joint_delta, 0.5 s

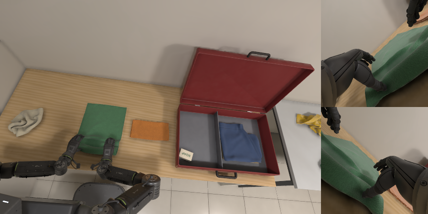R joints 32 40 -93 109 -39 -70 103, 434 -99 823, 50 4 -87, 86 7 50, 72, tips 13 -3 105, 18 81 106, 3 82 105, -11 82 102, -23 83 89. L joints 31 38 -91 108 -40 -68 101, 434 78 823, 50 -6 -87, -86 10 -50, 72, tips 13 3 104, 18 -82 106, 4 -82 105, -11 -82 102, -23 -80 89. Torso joints 803. Base. Camera 180 -328 1965, 45 -7 -89, 7 -99 12

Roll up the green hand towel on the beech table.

R515489517472523522495499t500501500i500500500m500500500r500500501l500500501 L514488518472525519495501t500500500i500500500m500500500r500500500l500500500 B500500500
